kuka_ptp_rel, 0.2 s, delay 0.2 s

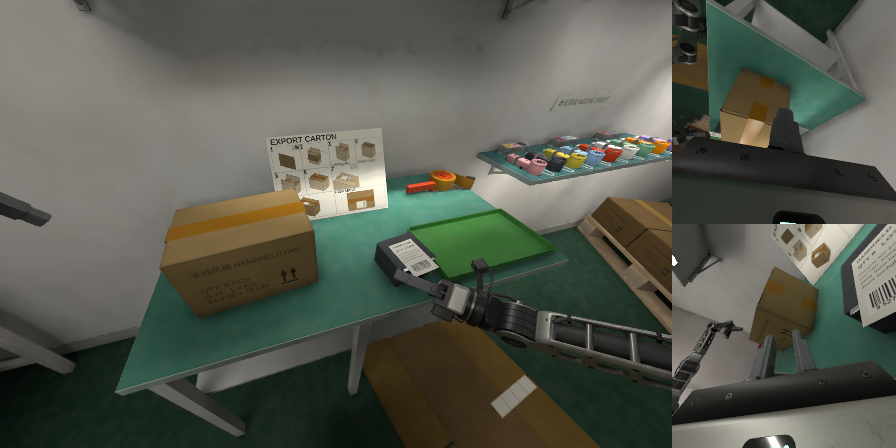R joints 6 72 -50 111 33 30 -111, 400 -193 130, 64 77 -4, 45 -41 -79, 24. L joints 116 63 -121 55 -51 84 102, 510 474 278, 20 -40 -89, 91 42 2, 0. Torso joints 425. Base. Head -8 40. Camera 124 -12 528, 76 -11 -64, -14 -99 0

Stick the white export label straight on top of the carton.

R: PTP_REL {A1 -7.05, A2 -0.42, A3 3.96, A4 1.60, A5 10.66, A6 2.97, A7 -7.36}
L: PTP_REL {A1 0.65, A2 0.26, A3 0.33, A4 4.00, A5 -0.70, A6 -0.78, A7 0.31}
L: GRIP(1.4)
